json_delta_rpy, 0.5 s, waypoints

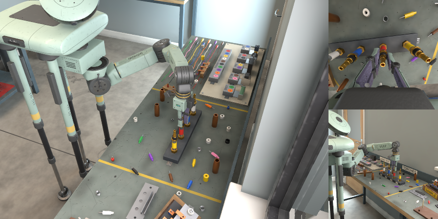R 701 -70 978, 0 0 -100, -10 -99 0, 19. Base. Camera 1010 -986 1854, -30 70 -64, 92 40 0

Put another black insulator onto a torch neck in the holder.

{"arm": {"position": {"x": 0.1, "y": 0.1, "z": -3.0}, "rotation": {"roll": -0.1, "pitch": 0.1, "yaw": 0.0}, "grip": 0.29}, "base": {"forward": -0.1, "left": 0.2, "turn_left": 0.0}}
